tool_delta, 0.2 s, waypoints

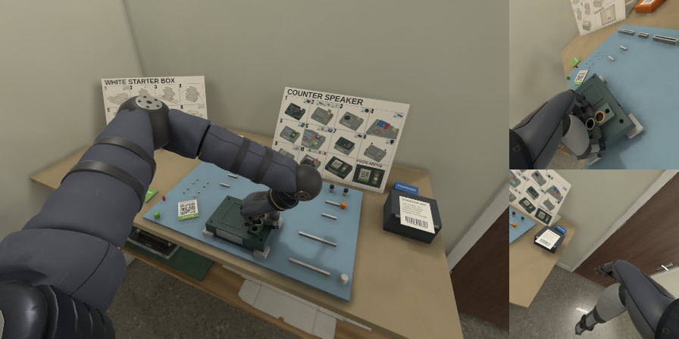R 500 247 125, 0 100 0, 54 0 84, 96, tips 15 -12 123, 21 106 124, 4 106 125, -13 107 122, -28 104 102. L 11 502 426, 0 100 0, 89 0 -46, 15, tips 18 -26 107, 18 -66 109, 6 -45 63, -10 -43 56, -22 -42 51. Base. Head 33 37. Camera 559, 0 60 80, 100 0 0

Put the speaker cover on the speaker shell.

R501500500 L501499501500500500502t500502500i500499500m500500500r500501500l500500500 B500500500 E499500
